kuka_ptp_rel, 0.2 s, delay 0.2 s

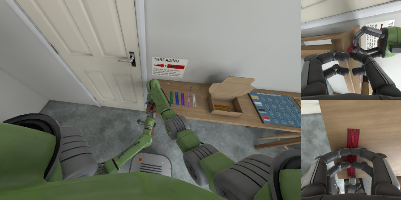R joints -28 21 34 37 143 110 -94, 550 49 1, 3 0 -100, -5 -100 0, 0, tips 18 -6 132, 18 5 132, -18 9 130, -18 -8 130. L joints -42 -25 8 93 85 44 73, 475 47 9, 97 -6 -25, 24 -18 95, 0, tips 0 1 147, 18 -11 108, -18 -11 109, -18 12 109. Torso joints 719. Base. Camera 101 10 753, 54 7 -84, 13 -99 0

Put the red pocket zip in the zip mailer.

R: PTP_REL {A1 -0.01, A2 -0.04, A3 0.05, A4 0.01, A5 -0.01, A6 0.02, A7 0.00}
